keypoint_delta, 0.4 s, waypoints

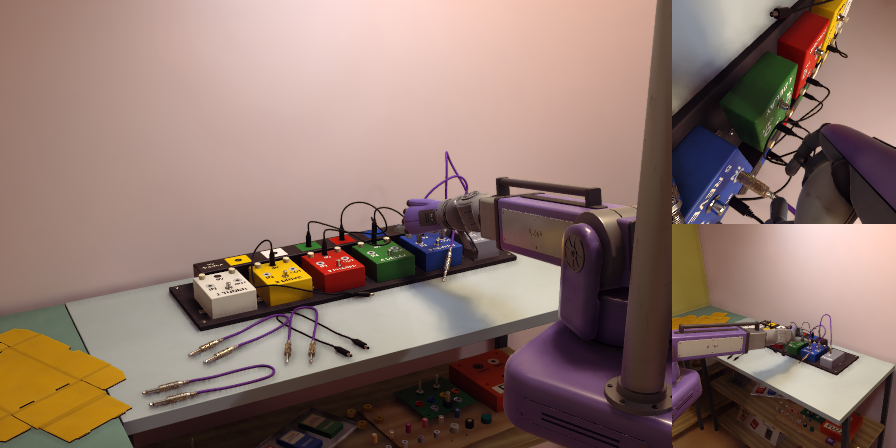R 172 685 1884, 6 34 94, -100 9 3, 9, tips 17 27 105, 17 68 105, 7 34 81, -9 30 73, -18 31 64. Base. Camera 797, -1 34 94, 100 2 0

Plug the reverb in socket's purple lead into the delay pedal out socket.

R539392475441545483451535475t500500500i500500500m499502505r500501504l500501506 B500500500
